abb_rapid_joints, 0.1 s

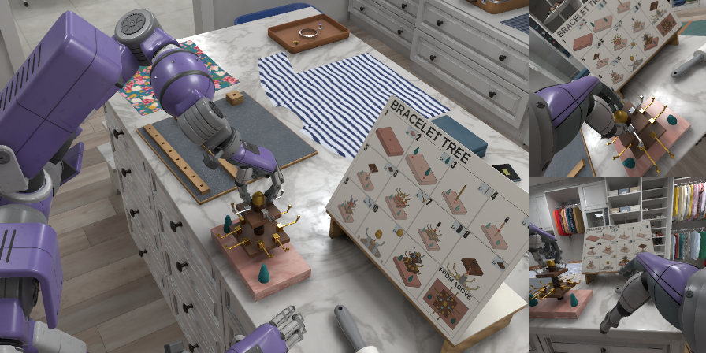R joints 19 64 9 120 -77 35 -172, 474 -220 1041, 20 74 -64, 91 11 41, 96, tips 15 -12 123, 21 106 124, 4 106 125, -13 107 122. L joints 149 35 -110 116 77 -74 88, 508 74 1088, -1 -1 -100, -100 -9 1, 30, tips 15 -24 124, 24 -69 125, 6 -69 125, -10 -40 66. Torso joints 428. Base. Camera 388 -826 1904, 11 76 -64, 99 -15 0
T_ROB_R: MoveAbsJ [18.9,64.2,9.2,120.2,-77.5,34.7,-172.2], vmax, fine, tool0;
T_ROB_R: g_MoveTo 96.0;
T_ROB_R: Set_thumb [15.0,-12.1,123.1];
T_ROB_R: Set_index [21.1,105.7,124.2];
T_ROB_R: Set_middle [4.0,106.4,125.3];
T_ROB_R: Set_ring [-12.5,106.7,121.6];
T_ROB_L: MoveAbsJ [149.0,34.6,-110.5,115.8,76.7,-74.1,88.5], vmax, fine, tool0;
T_ROB_L: g_MoveTo 30.1;
T_ROB_L: Set_thumb [14.7,-24.1,124.2];
T_ROB_L: Set_index [24.0,-69.3,125.1];
T_ROB_L: Set_middle [6.2,-69.2,125.1];
T_ROB_L: Set_ring [-9.9,-40.1,65.9];
Set_torso [428.0];
Set_base [0.0,0.0,0.0];

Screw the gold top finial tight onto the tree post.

T_ROB_R: MoveAbsJ [18.9,64.3,9.5,120.3,-77.4,34.8,-172.1], vmax, fine, tool0;
T_ROB_R: Set_thumb [14.9,-12.0,123.1];
T_ROB_R: Set_index [21.1,105.6,124.3];
T_ROB_R: Set_middle [3.9,106.3,125.3];
T_ROB_R: Set_ring [-12.6,106.7,121.6];
T_ROB_L: MoveAbsJ [150.0,24.6,-111.5,109.5,82.6,-88.2,112.3], vmax, fine, tool0;
T_ROB_L: g_MoveTo 30.7;
T_ROB_L: Set_thumb [14.5,-24.1,124.2];
T_ROB_L: Set_middle [6.2,-70.0,125.1];
T_ROB_L: Set_ring [-9.9,-40.1,66.0];
Set_torso [427.0];
Set_base [0.0,-0.1,0.0];
